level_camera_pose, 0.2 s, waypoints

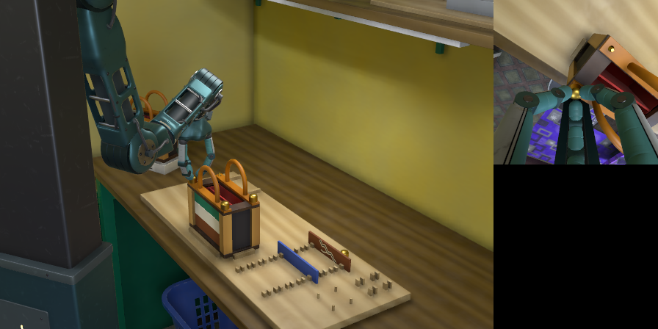R -137 639 1456, 0 100 -1, 60 -1 -80, 13, tips 0 -15 153, 13 7 153, -12 7 152. Base. Camera 813, 0 39 92, 100 1 0
R466660614500600499560499420013t500500500i500500500m500500500 B500500500

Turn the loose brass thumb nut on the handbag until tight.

R466661614500600499588500453013i500499500
